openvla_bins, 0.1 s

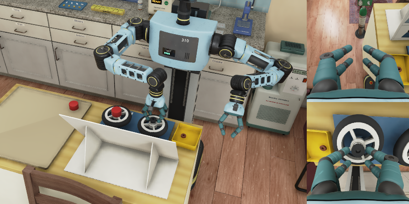R 5 67 1485, -4 76 64, -96 -20 17, 35, tips 19 -26 131, 19 25 131, -19 25 131, -19 -25 131. L 319 133 1370, -24 97 2, -95 -24 22, 24, tips 19 20 130, 19 -21 131, -19 -20 131, -19 20 131. Base. Camera 1112, 4 -76 -64

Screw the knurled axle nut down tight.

126 129 127 130 96 101 79 128 128 128 128 128 128 128 128 128 128 128 128 128 128 128 128 128 128 55 128 128 128 128 128 128 128 128 128 128 128 128 128 128 128
